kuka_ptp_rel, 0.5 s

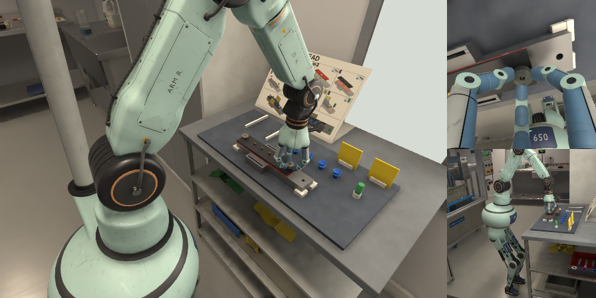R joints 7 23 114 2 35 130, 428 -55 72, 1 0 -100, -75 -66 0, 19, tips 0 -18 145, 17 11 146, -11 7 146. Torso joints 282. Base. Camera -92 -391 597, 48 62 -62, 78 -62 -2

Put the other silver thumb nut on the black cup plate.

PTP_REL {A1 -0.23, A2 0.38, A3 -0.83, A4 -0.12, A5 0.85, A6 33.20}
GRIP(5.2)
SET_thumb({thumb_x 0.0, thumb_y -13.5, thumb_z 6.3})
SET_index({index_x 20.2, index_y 12.2, index_z 12.8})
SET_middle({middle_x -16.5, middle_y 7.7, middle_z 10.5})
